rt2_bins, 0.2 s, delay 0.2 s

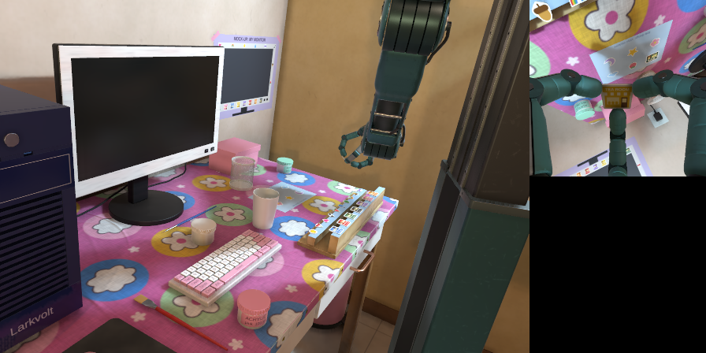R 121 -474 152, 58 7 -81, 74 37 56, 33, tips 0 -26 137, 22 13 137, -20 11 136. Base. Camera 188 798 548, 14 -92 -36, -98 -19 11

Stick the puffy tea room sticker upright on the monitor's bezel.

0 94 121 114 120 163 142 224 128 128 128 128 128 128 128 128 128 128 128 128
